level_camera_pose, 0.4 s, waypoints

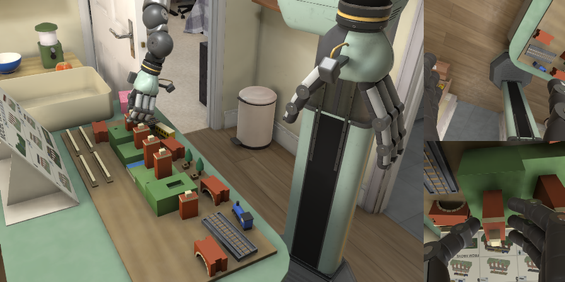R -228 609 1119, -37 91 -21, 50 0 -87, 32, tips 0 -26 144, 23 24 146, 0 24 146, -23 24 146. L 181 285 492, 0 100 0, -76 0 65, 126, tips 0 76 145, 23 -74 147, 0 -74 147, -23 -74 147. Base. Camera 729, 1 53 85, 100 -2 0
R443652530463591479550500413032t500500500i500500500m500500500r500500500 L545571373500600500424500565126t500500500i500500500m500500500r500500500 B500500500

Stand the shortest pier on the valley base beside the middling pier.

R443652530463591479550500413019t500505500i500492500m500492500r500494500
